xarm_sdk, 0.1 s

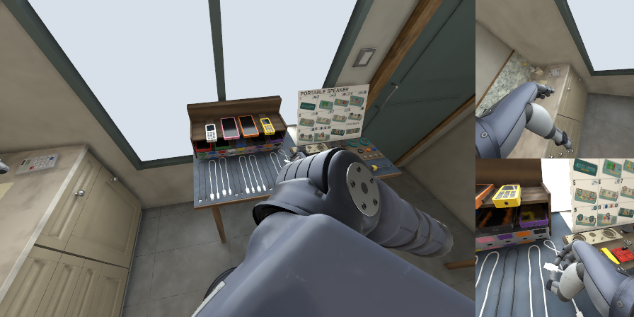R 212 -636 36, 53 18 -83, 27 -96 -3, 5, tips 18 33 106, 18 60 108, 6 46 63, -10 43 56, -22 42 51. L 607 60 455, 0 0 -100, -100 0 0, 96, tips 15 12 123, 21 -106 124, 4 -106 125, -13 -107 122, -28 -104 102. Base. Head -53 50. Camera 97 -62 691, 39 -51 -76, -79 -61 0
right.set_servo_cartesian([211.8, -636.1, 35.7, -177.8, -34.0, 14.3])
right.set_gripper_position(41)
right.move_thumb(18.1, 32.9, 106.4)
right.move_index(18.0, 59.5, 108.3)
right.move_middle(6.4, 45.5, 62.7)
right.move_ring(-9.9, 42.8, 56.0)
right.move_little(-22.0, 41.7, 51.1)
left.set_servo_cartesian([607.4, 59.7, 454.8, 180.0, 0.0, -90.0])
left.set_gripper_position(850)
left.move_thumb(15.1, 12.0, 123.1)
left.move_index(21.1, -105.6, 124.2)
left.move_middle(4.0, -106.2, 125.3)
left.move_ring(-12.5, -106.9, 121.5)
left.move_little(-28.1, -104.4, 102.2)
base.move(0.0, 0.0, 0.0)
head.move(-52.6, 49.7)

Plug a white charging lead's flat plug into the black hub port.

right.set_servo_cartesian([218.7, -640.3, 32.7, -178.4, -32.9, 7.3])
right.set_gripper_position(4)
right.move_thumb(18.3, 38.9, 103.7)
right.move_index(19.0, 53.3, 104.7)
right.move_middle(6.4, 45.5, 62.6)
right.move_ring(-10.1, 43.1, 56.6)
right.move_little(-21.8, 41.7, 51.1)
left.set_servo_cartesian([607.8, 59.8, 454.1, 180.0, 0.0, -90.0])
base.move(0.3, 0.0, 0.0)
